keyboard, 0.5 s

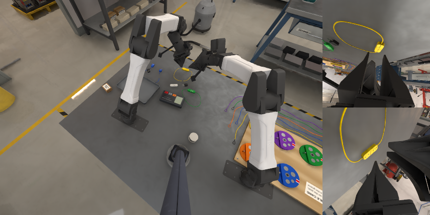R 177 581 595, -45 62 65, -72 -68 15, 0. L 127 582 619, 55 80 -25, 35 6 93, 29. Camera 626, 0 88 47, 100 0 0

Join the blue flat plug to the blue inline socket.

R> d7 r4 k1 e2 j1 L> a47 r21 s3 k7 q30 j17 x1
